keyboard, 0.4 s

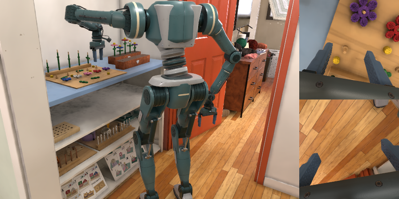R 415 781 1582, 0 100 1, -93 0 -36, 110. L -345 347 1673, 0 100 1, -40 0 -92, 59. Base. Camera 1283, 0 36 93, 100 -1 0

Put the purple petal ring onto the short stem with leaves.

L> d47 f16 s34 q16
